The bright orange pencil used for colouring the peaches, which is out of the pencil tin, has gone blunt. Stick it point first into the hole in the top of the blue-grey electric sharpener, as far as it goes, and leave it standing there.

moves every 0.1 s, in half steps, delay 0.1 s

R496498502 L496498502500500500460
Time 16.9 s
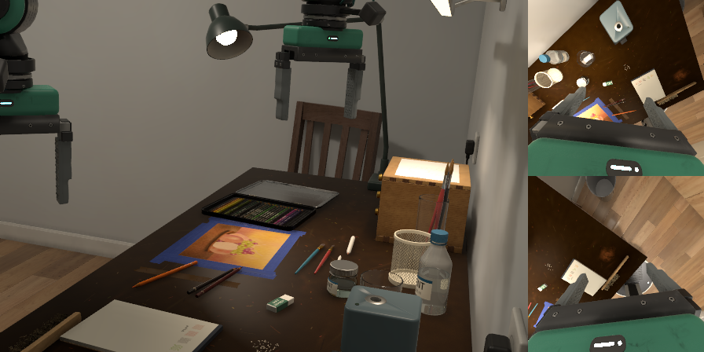C514 R431554416500600501412500452110e339513403 L521533479501600500412500453110e505436561

L482506508500496500460
L462520516502488500460
R498498500 L442534524504478502477
L426544530504472502500
L422548536504470502500
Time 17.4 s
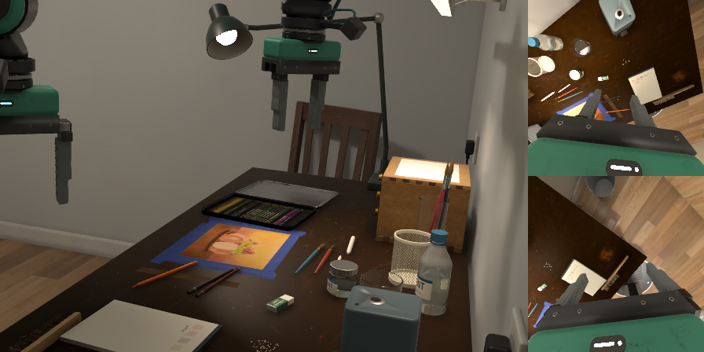C514 R431554416499600501412500452110e339513403 L510541483499600502419501441056e506437562

L422550540504468504500
L424552542504466506500
L428552544504464506500
L432552546504464504500
L438550548504464504500
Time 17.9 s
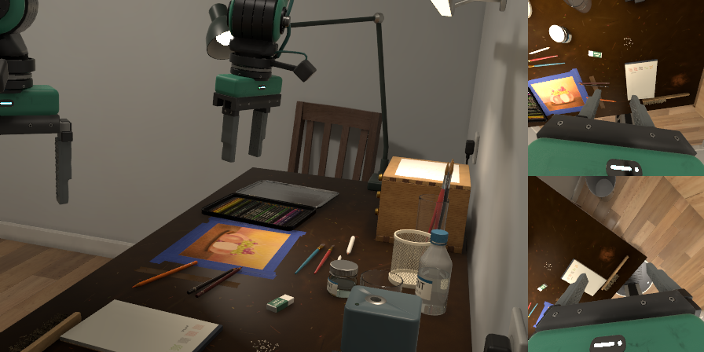C514 R431554416499600501412500452110e339513403 L490556494494600505443500418056e506443563

L440548548504464506500
R496498502 L446546548502464506500
L450544548502464506500
L456542546502464506500
L460542548502464506500
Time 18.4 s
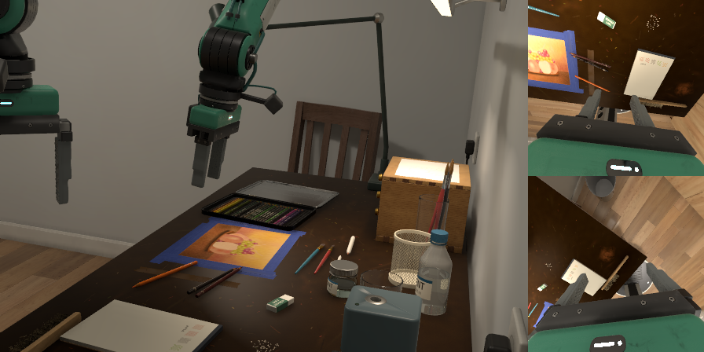C514 R431554416499600501412500452110e339513403 L477568505488599504471500404056e506451569

L462542546502464506500
L466540546500464506500e484540544
L470538546500464506500e488528538
Re504498500 L472536544500464506500e494506514
L476536542500466506500
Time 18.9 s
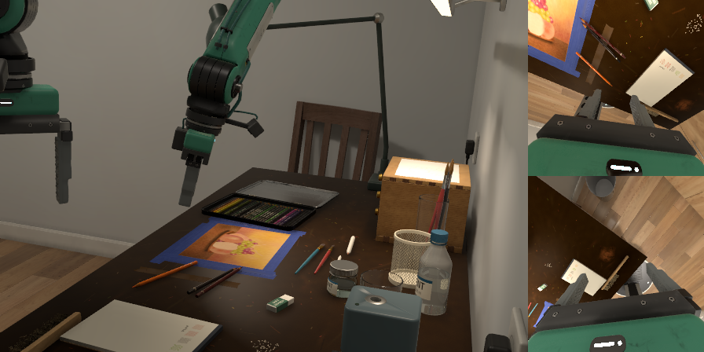C514 R431554416500600501412500452110e339512403 L468581519480598499509500400056e502461580

L480534538498466504500
L480534540498464504500
L482534538498464506500
L482534536498464506500
L484532532498464504500
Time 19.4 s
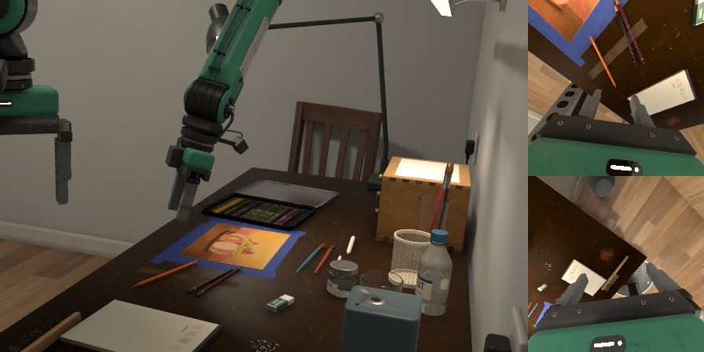C514 R431554416499600501412500452110e339512403 L463591528477597490538500408056e502462581

L484532530498464504500
L486532528496464506500
L486532524496464506500
L486530522496466504500
L484530520496464502500e474534538
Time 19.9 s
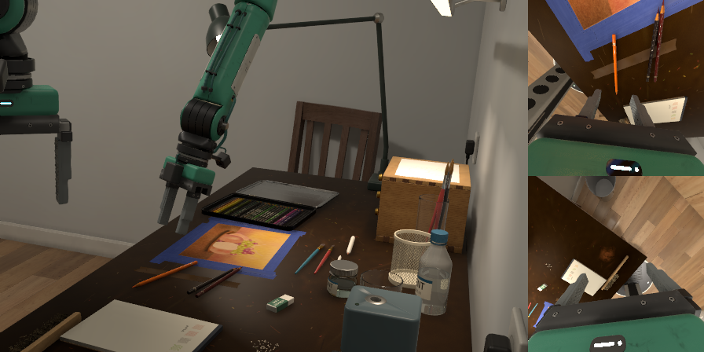C514 R431554416499600501412500452110e339512403 L460601535477595478570500428056e496470590

L486526514496468502500e470534540
L488518508498476502500e470528538
L492510504498486500500e478518528
L496504504e490508512
Le498502502
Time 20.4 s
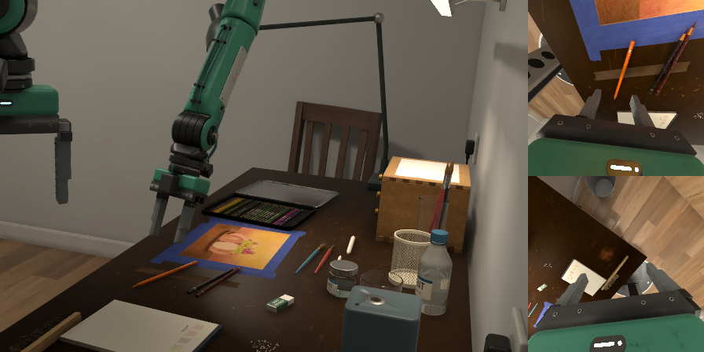C514 R431554416499600501412500452110e339513403 L458606537481594472582500443056e490477599

L498498500500500500500
hold
L498496502
hold
L498502500500500500477
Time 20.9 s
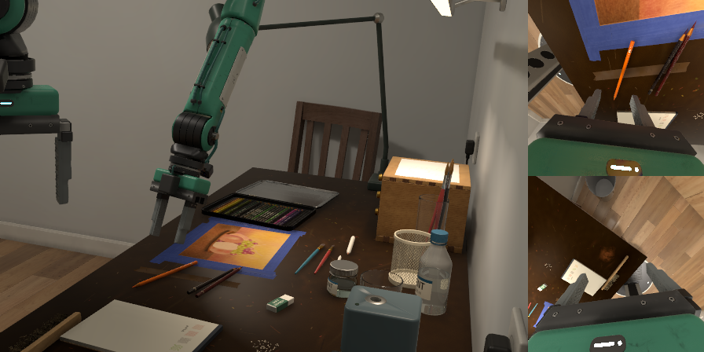C514 R431554416499600501412500452110e339513403 L458606537481594472582500443056e489476599

L498520492500502500500
L498538486500506500500
L496548482500506500500
L494550482500506500500
L490544486
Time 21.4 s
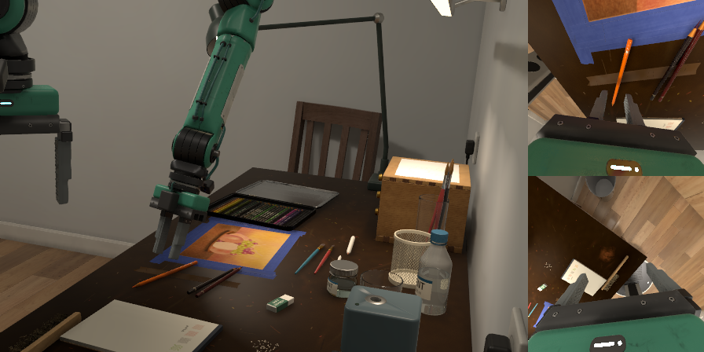C514 R431554416499600501412500452110e339513403 L458615534479594473580500440033e487485599

L490534488
L492522494
L494512498
L496504500
hold
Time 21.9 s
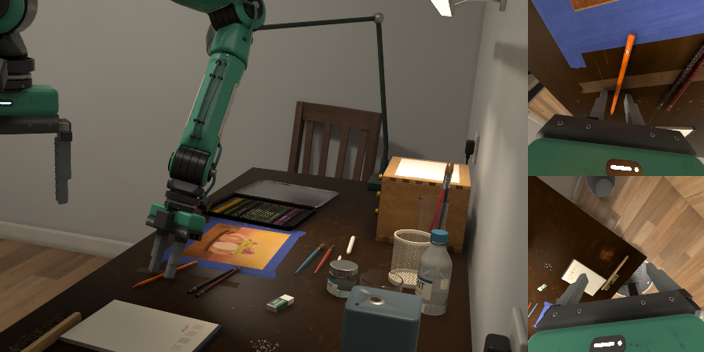C514 R431554416499600501412500452110e339513403 L456623532479594473580500439033e483495599

hold
L498498500500500500468
hold
hold
hold
hold
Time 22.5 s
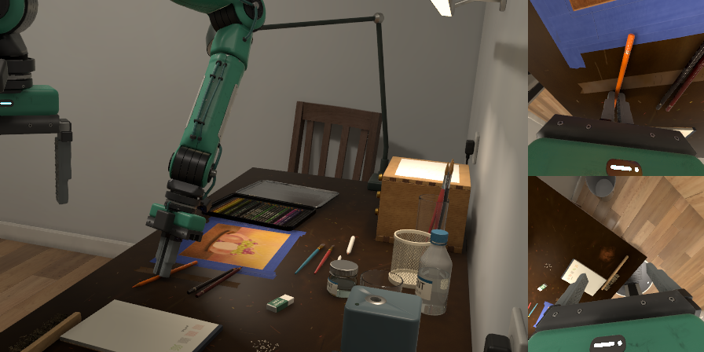C514 R431554416499600501412500452110e339513403 L457623532479594473580500439007e483496598

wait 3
L496496502
L494496502
hold
hold
L498494500
L498476500504504496500
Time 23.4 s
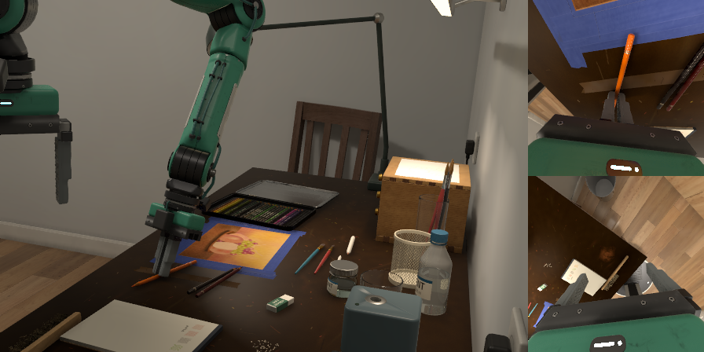C514 R431554416499600501412500452110e339513403 L456622532479594473580500439007e483495599

L500452498510508492500
L508428488516514486500
L514412478520518480500
L522412468522518478500
L528420462522516480500
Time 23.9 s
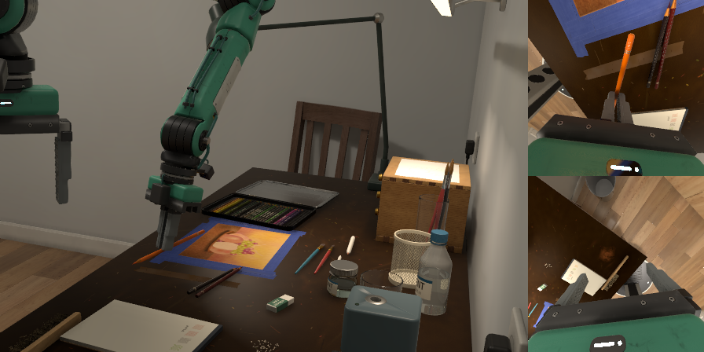C514 R431554416499600501412500452110e339513403 L460603527491599490571499430007e490485595

L534428456520516480500
L538436452518516480500
L540444448516516480500
L544448442516516480500
L548452436516516478500
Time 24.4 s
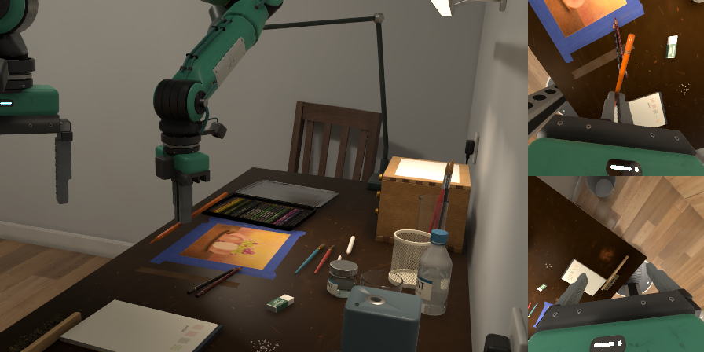C514 R431554416499600501412500452110e339513403 L471586514509599507560500420007e492491589

L554454430514516476500
L558458428514516476500e498568442
L562462426514518476500
L566466420514518474500
L564470422512516474500
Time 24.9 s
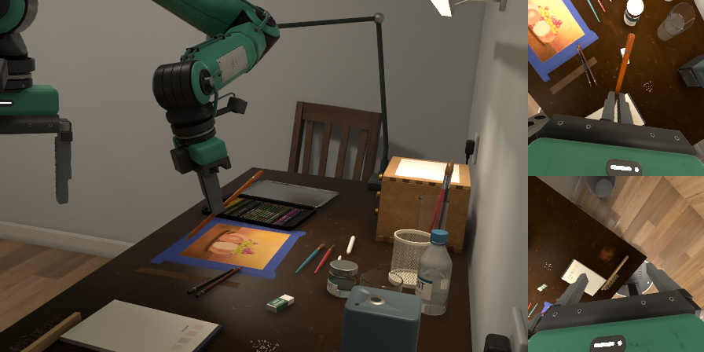C514 R431554416499600501412500452110e339512403 L489575493532593518546501411007e491510573

L566472420510518474500
L568474422510518474500
L572478420510518472500e508520420
L572482422508518470500e508512424
L572484422506518470500e504508430
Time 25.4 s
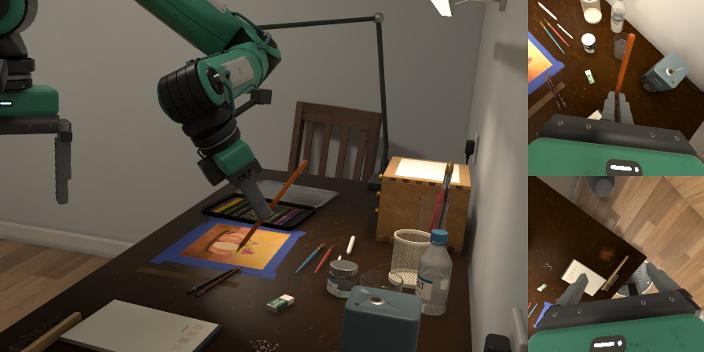C514 R431555416499600501412500452110e339513403 L509569471557579520532501405007e493517552

L572488426506520470500e502504436
L570490432506520468500e502502444
L568494436504520468500e500502450
L562496444504520468500e500500460
L558498454502520468500
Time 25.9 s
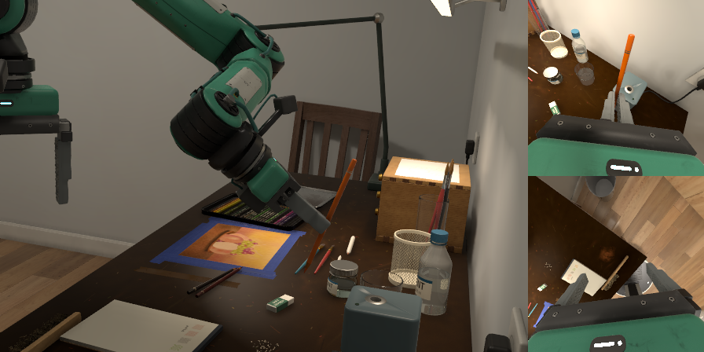C514 R431554416499600501412500452110e339513403 L528567453580558513515501401007e493518537

L554502464502522468500
L546504474502522470500
L532504486500516476500
L520504496498512482500
L508502502
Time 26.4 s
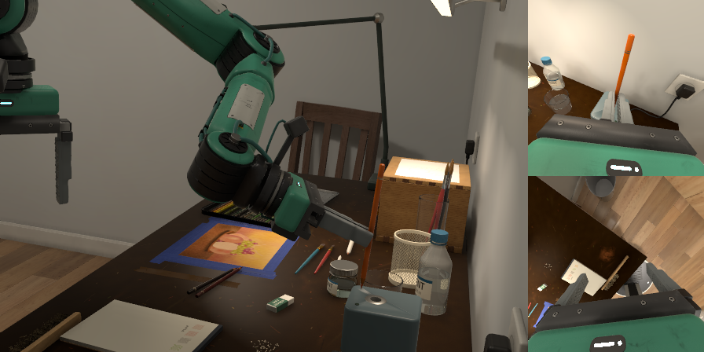C514 R431554416499600501412500452110e339513403 L540567446593537500500500400007e493518535

hold
L498500502
L498500502500500498500
hold
hold
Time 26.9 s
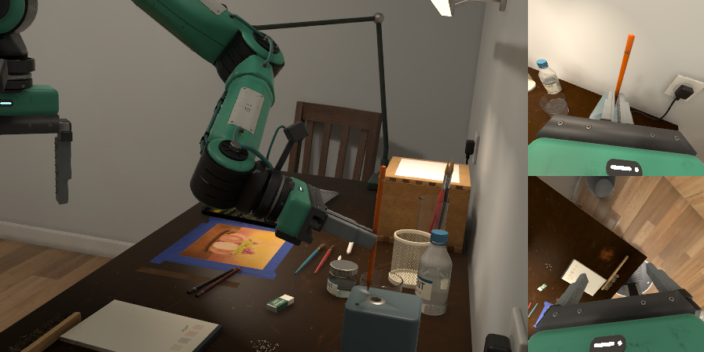C514 R431554416499600501412500452110e339513403 L541568446594535499499500400007e493518535

L506500504
L514502506
L514504504
L510506504
L504508504
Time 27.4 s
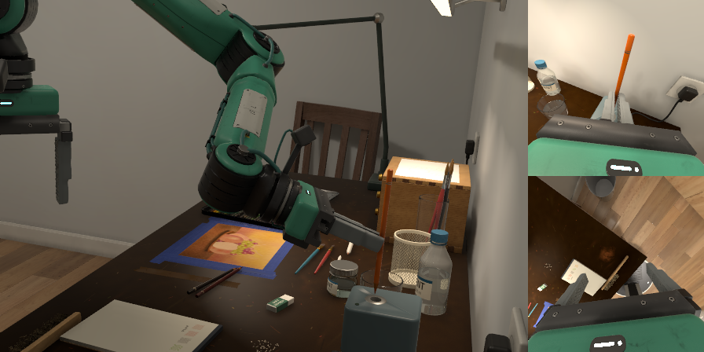C514 R431554416499600501412500452110e339513403 L544570447594535499499500400007e493518535

L498512502
L496520500
L496528500
L496532500e492510486
L498532502
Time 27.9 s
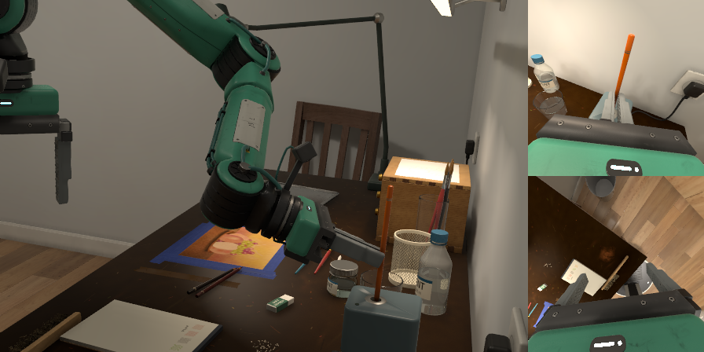C514 R431554416499600501412500452110e339513403 L544576447594535499499500400007e492520534

L498528500
L496524502
L496516502
L498510502
hold
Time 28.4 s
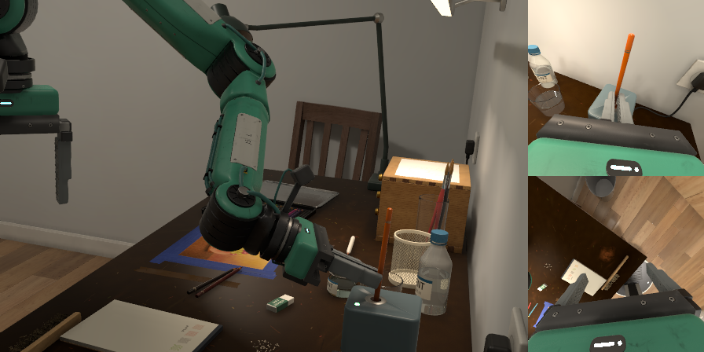C514 R431554416500600501412500452110e339513403 L544582447594535499499500400007e489523532

hold
hold
L496502500500500502526
L496500502
L496498502
L492492502
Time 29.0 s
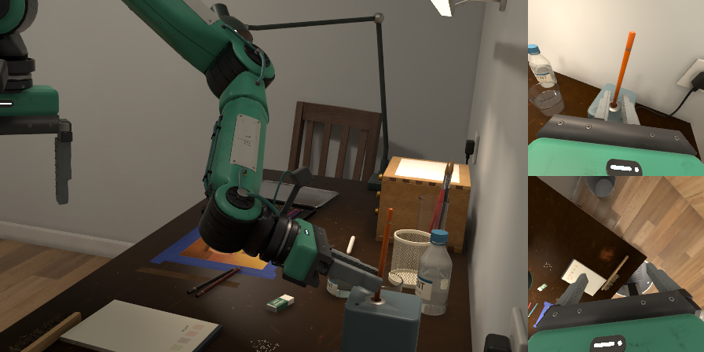C514 R431555416499600501412500452110e339513403 L544583447594535499499500400033e489523532

L458476502
L420460502
L404452504e500500506
L406452504500500500500
L440470502
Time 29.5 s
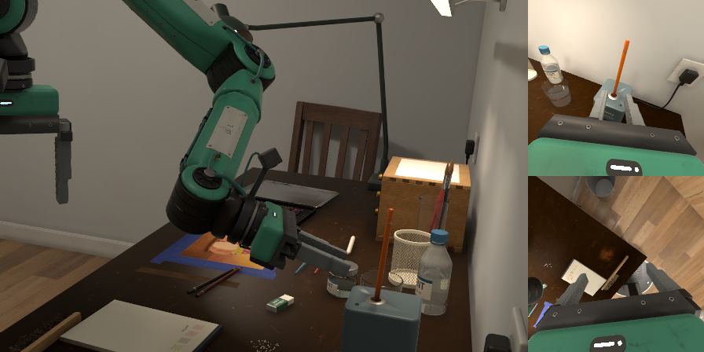C514 R431554416499600501412500452110e339513403 L527575448594535498498500400033e489523535

hold
L498496502
hold
hold
hold
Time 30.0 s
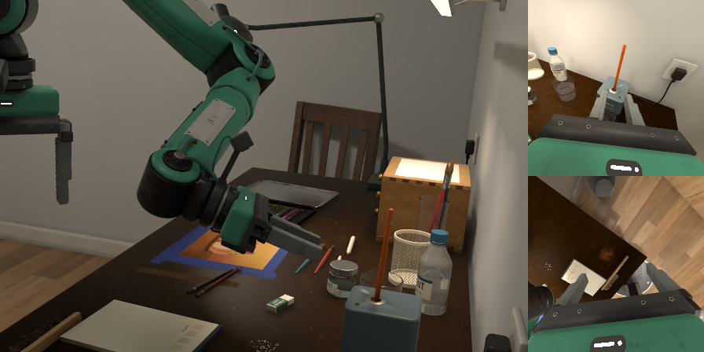C514 R431554416499600501412500452110e339513403 L523572448594535499499500400033e489523535

hold
L498498500
hold
hold
hold
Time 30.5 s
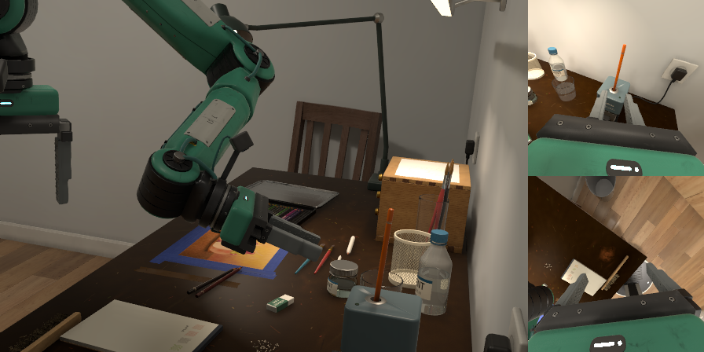C514 R431554416499600501412500452110e339513403 L523573448594535499499500400033e489523535

hold
hold
hold
hold
hold
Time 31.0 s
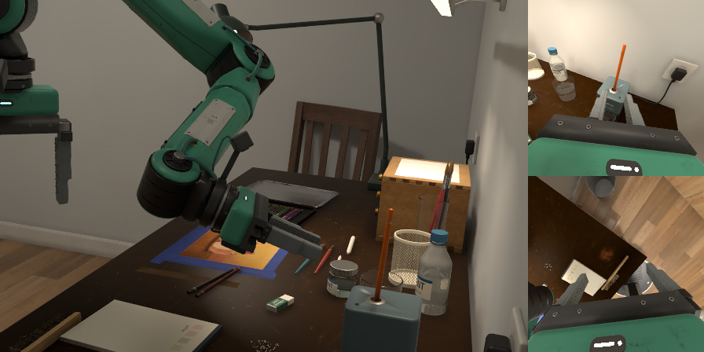C514 R431554416499600501412500452110e339513403 L523573448594535499499500400033e489523535

done
